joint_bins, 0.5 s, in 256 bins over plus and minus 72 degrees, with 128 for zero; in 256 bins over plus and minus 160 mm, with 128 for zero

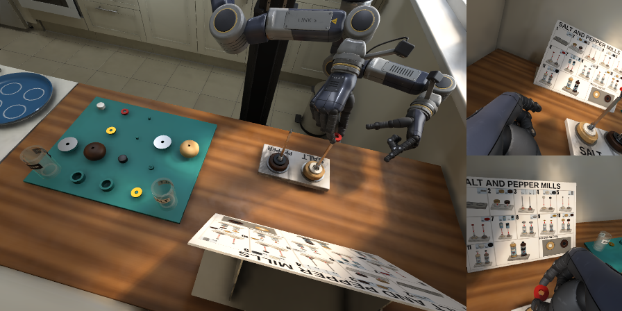R joints -31 66 -59 61 8 -96 119, 503 231 1040, 27 38 -88, 81 -58 1, 9, tips 16 31 124, 16 65 125, 7 44 67, -10 41 60, -21 41 54. L joints 79 15 -18 84 71 -93 -12, 403 391 950, 30 -81 -50, -94 -34 0, 72, tips 15 12 123, 15 -106 124, 6 -44 74, -10 -40 66, -22 -39 59. Torso joints 652. Base. Camera 928 48 1463, -57 -8 -82, -24 97 7

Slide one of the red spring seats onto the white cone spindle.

128 124 124 125 128 134 132 0 128 128 128 128 128 128 128 128 128 128 128 128 128 128 128 128 128 128 128 128 128 128 191 128 128 128 128 128 128 128 128 128 128 128 128 128 128 128 128 128 128 128
